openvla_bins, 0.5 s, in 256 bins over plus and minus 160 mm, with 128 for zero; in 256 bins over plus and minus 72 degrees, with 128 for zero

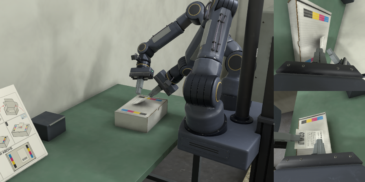R 7 2 1682, -17 92 -34, -88 1 47, 0. L 70 15 1623, -64 55 53, -63 -77 4, 0. Base. Camera 1483, 1 -94 -34

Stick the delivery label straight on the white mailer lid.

121 156 123 128 127 128 0 133 146 133 128 128 128 0 128 128 128
